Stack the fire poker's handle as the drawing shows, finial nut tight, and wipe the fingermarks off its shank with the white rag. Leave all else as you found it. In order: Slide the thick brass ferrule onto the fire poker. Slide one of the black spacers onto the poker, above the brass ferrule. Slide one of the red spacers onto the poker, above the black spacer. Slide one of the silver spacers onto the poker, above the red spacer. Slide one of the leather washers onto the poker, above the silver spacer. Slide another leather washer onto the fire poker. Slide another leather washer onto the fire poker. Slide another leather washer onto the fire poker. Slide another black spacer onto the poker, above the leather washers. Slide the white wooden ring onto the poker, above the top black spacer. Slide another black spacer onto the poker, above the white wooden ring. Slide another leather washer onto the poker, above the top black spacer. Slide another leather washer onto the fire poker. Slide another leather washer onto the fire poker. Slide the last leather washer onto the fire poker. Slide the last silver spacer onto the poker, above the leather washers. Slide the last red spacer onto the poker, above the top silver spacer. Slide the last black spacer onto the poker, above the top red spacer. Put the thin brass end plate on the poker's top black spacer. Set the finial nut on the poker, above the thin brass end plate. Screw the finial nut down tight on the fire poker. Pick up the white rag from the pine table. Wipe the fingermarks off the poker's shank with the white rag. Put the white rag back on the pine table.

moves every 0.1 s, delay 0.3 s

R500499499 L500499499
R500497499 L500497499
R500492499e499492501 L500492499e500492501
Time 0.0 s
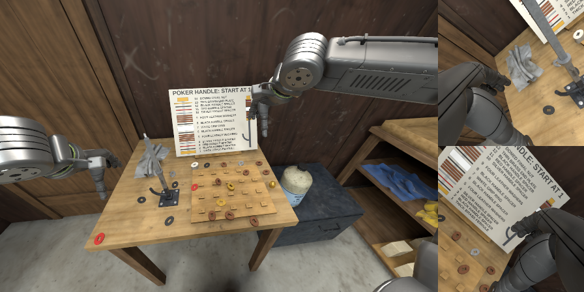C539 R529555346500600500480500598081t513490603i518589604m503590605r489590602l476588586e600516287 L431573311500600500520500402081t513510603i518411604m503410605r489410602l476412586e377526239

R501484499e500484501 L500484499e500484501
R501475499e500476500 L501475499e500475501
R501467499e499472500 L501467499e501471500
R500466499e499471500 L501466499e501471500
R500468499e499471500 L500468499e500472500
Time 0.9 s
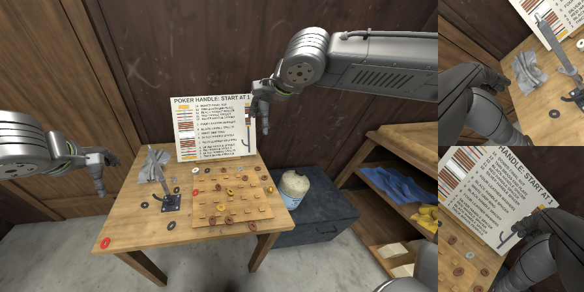C539 R529553347500600500480500598081t513490603i518589604m503590605r489590602l476588586e600515287 L431572311500600500520500402081t513510603i518411604m503410605r489410602l476412586e377525238

R500471498e499471500 L500471499e500471500
R500475499e500473501 L500474499e500473501
R500481499e500476502 L501481499e500476502
hold
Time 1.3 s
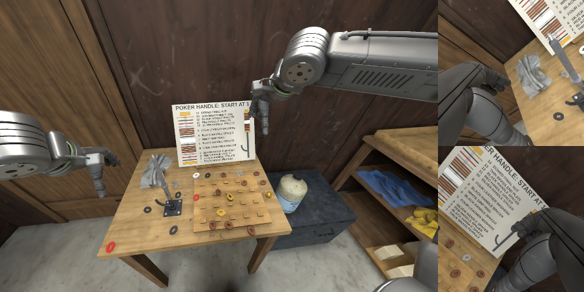C539 R529553346500600500480500598081t513490603i518589604m503590605r489590602l476588586e600515287 L431572311500600500520500402081t513510603i518411604m503410605r489410602l476412586e377525238

hold
R501498499
hold
hold
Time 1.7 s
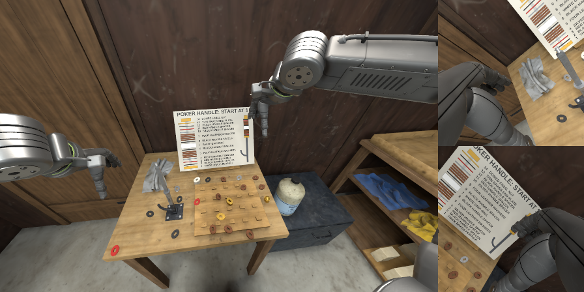C539 R528555346500600500480500598081t513490603i518589604m503590605r489590602l476588586e600515287 L431573311500600500520500402081t513510603i518411604m503410605r489410602l476412586e377526239

B501502500
L500499498 B504512500
B508526500
B511538500
B512541500
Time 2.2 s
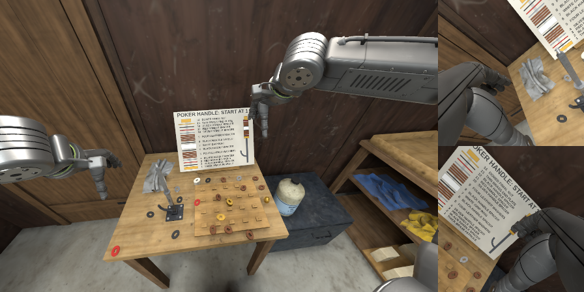C539 R529555346500600500480500598081t513490603i518589604m503590605r489590602l476588586e600516287 L431573311500600500520500402081t513510603i518411604m503410605r489410602l476412586e377526239

B511534500
B506519500
hold
hold
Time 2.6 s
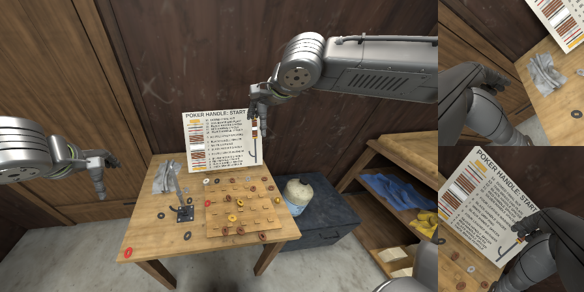C539 R528555347500600500480500598081t513490603i518589604m503590605r489590602l476588586e600515287 L430574311500600500520500402081t513510603i518411604m503410605r489410602l476412586e377526238

hold
hold
hold
hold
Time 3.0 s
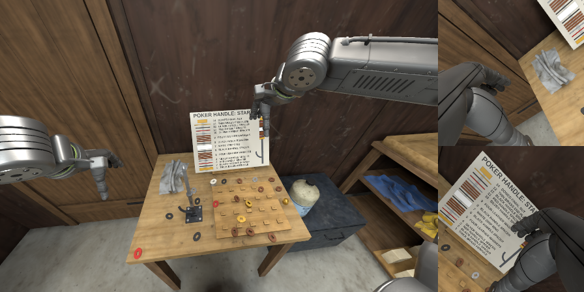C539 R530555346500600500480500598081t513490603i518589604m503590605r489590602l476588586e601516286 L432573311500600500520500402081t513510603i518411604m503410605r489410602l476412586e378525239

hold
hold
hold
hold
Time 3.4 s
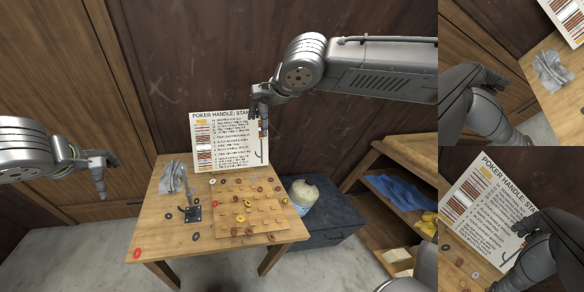C539 R529555346500600500480500598081t513490603i518589604m503590605r489590602l476588586e601516287 L431574311500600500520500402081t513510603i518411604m503410605r489410602l476412586e378526238

hold
hold
L500499499
hold
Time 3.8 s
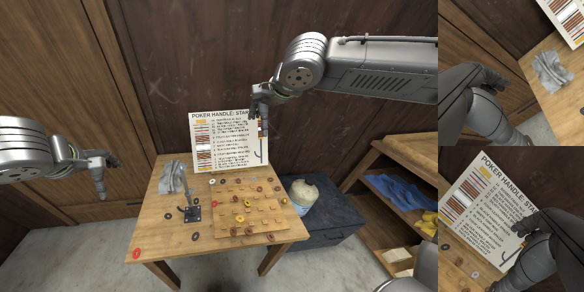C539 R529555346500600500480500598081t513490603i518589604m503590605r489590602l476588586e600516287 L431573311500600500520500402081t513510603i518411604m503410605r489410602l476412586e377526239

R501502496497496502500
R502508490492488507500
R504512484488478514500
R507512479487471521500 L501500499
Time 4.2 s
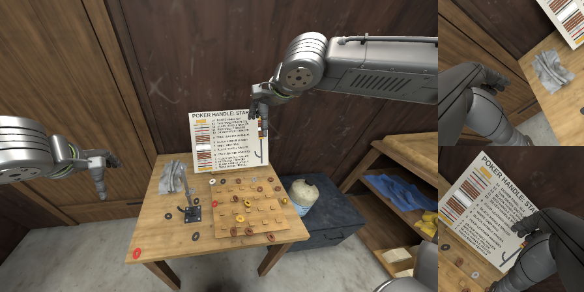C539 R529555346500600500480500598081t513490603i518589604m503590605r489590602l476588586e600516287 L431573311500600500520500402081t513510603i518411604m503410605r489410602l476412586e377526238

R511507479491469525500
R513502483495474525500
R511499489499482519500
R506498494500491512500
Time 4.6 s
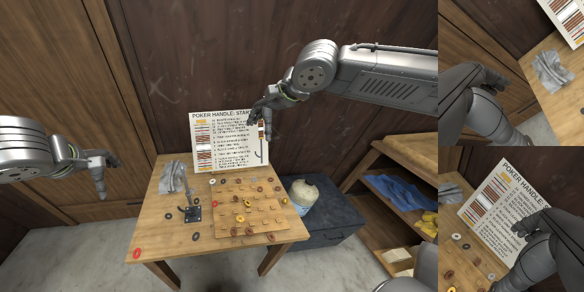C539 R529558342490599488462507592081t513490603i518589604m503590605r489590602l476588586e607523286 L431573311500600500520500402081t513510603i518411604m503410605r489410602l476412586e377526238

hold
hold
hold
hold
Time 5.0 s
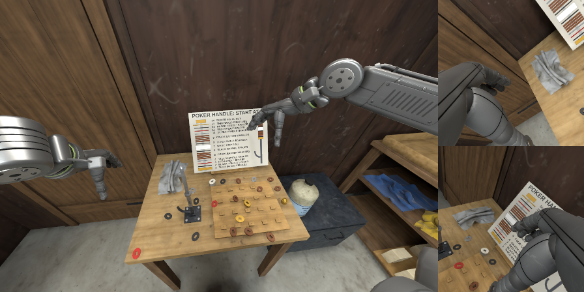C539 R531558338472594480440499580081t513490603i518589604m503590605r489590602l476588586e614535281 L431573311500600500520500402081t513510603i518411604m503410605r489410602l476412586e377526239

hold
hold
R500499498
R500499497
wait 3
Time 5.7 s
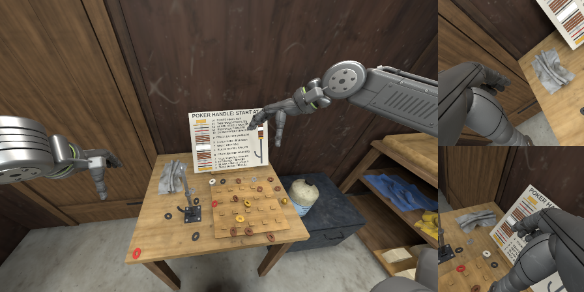C539 R532558338470593480440498580081t513490603i518589604m503590605r489590602l476588586e615536281 L431573311500600500520500402081t513510603i518411604m503410605r489410602l476412586e377526239

hold
Rm500498500
Ri498500500m500483498r500489501l500497502
Ri496500500m500460486r500467495l501480506
Ri496500500m501453466r501449473l505453495
Ri497500500m502467462r502458459l506449470
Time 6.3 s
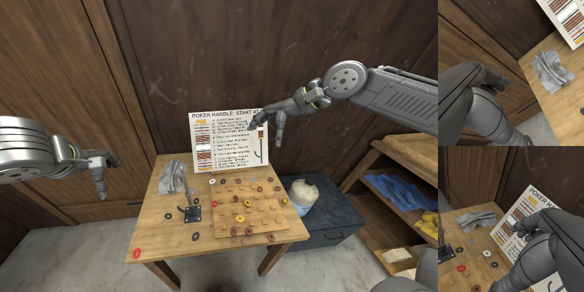C539 R532558337470593480440498580081t513490603i518589604m503589605r489590602l476588586e615536281 L431573311500600500520500402081t513510603i518411604m503410605r489410602l476412586e377526239

Rm501487473r502480461l504469461
Rr501495482l501493471
Rm500500496l500500490
Rt500501500i500499500r500500497l500501496
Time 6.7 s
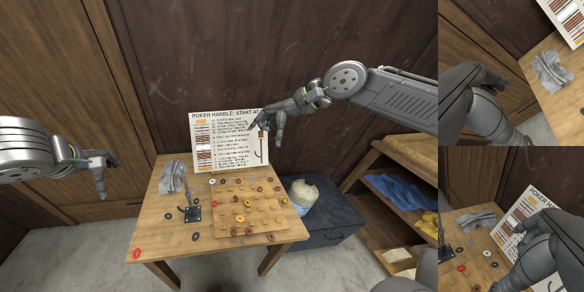C539 R532558337470593480440498580062t513490603i513589604m504539574r491538577l481540580e615536281 L431573311500600500520500402081t513510603i518411604m503410605r489410602l476412586e377526239

R500502499501498500500t500506501i500494501 L496501500
R500507499501495500500t500512501i500489501 L491504501500501498500
R500517500502490500500t500515501i500485501 L480509505500503496500
R499528500503484499500t500513500i500486500 L468514508501505494500
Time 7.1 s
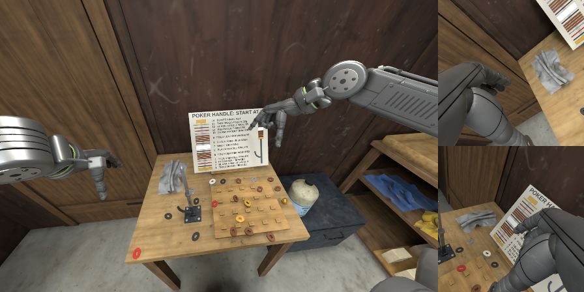C539 R532558337470593480440498580060t513490603i513588604m505537563r492533559l482532552e615536281 L431573311500600500520500402081t513510603i518411604m503410605r489410602l476412586e377526239

R499539500504477499500t500512500i500487500 L455521512501507491500
R499547500505472499500t500507500i500495500r500500499 L446526515501508489500
R499553501505469499500t500501500i500499500 L441531517501508488500
R499555501505468500500t500503500i500498500 L440535517502508488500
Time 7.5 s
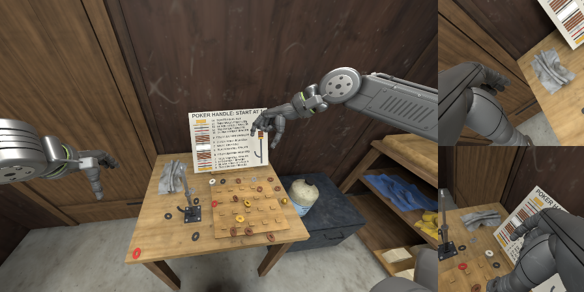C539 R532563338472594479433497574037t513505605i513572605m505537562r492534556l482533550e615538281 L426576313503600500517499402081t513510603i518411604m503410605r489410602l476412586e374531235

R499556501505468500500 L441539516502508488500
R499556500506468500500t500506499i500493499 L442542516502509488500
R499556500506468500500t501519496i502480496m501500498r500500498l500500498e483512524 L446542514502508489500
R499556500506467499500t499500500i500501500m501500500r500500501l501500500 L451539513502507490500
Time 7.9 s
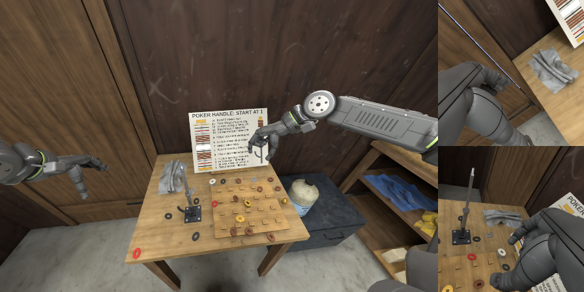C539 R532579338481595476413495548028t513511605i513567605m505537562r492534555l482533550e613542286 L409585318517599499508498400081t513510603i518411604m503410605r489410602l476412586e371543227

R499556500506467499500m500500501r500500501 L461531511502505493500
R499556500506467499500l500500501 L472522508502504495500
R500556500506467500500t500496501 L484513504
R500556499506467500500e472521526
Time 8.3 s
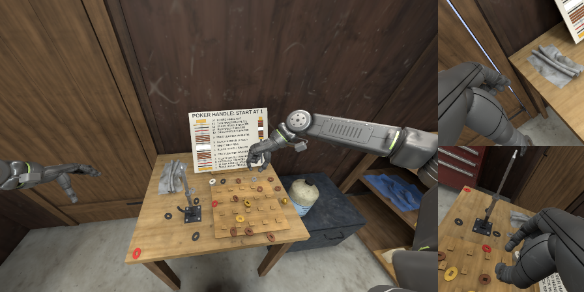C539 R532597338490597476401493514009t513523603i514554604m506537561r492534554l482533549e608546293 L392598323530595497498498400081t513510603i518411604m503410605r489410602l476412586e370548227

R500556499506469500500e471521524
R500555498506472499500e471522522
R500551498505478499500e475521517
R500546498504484500500
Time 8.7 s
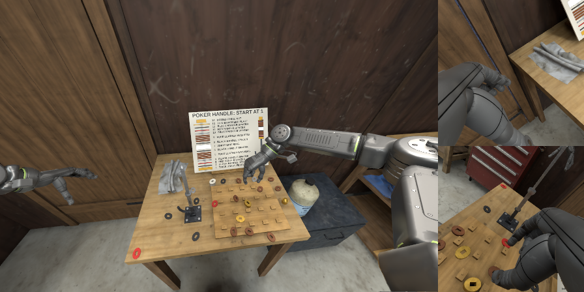C539 R532615339499598480403494477024t512514605i513564605m505537563r492534556l482533550e601553302 L385604325534594498494500400081t513510603i518411604m503410605r489410602l476412586e371549230

R501536498502491500500
R501526498 L501499499
R501515498
hold
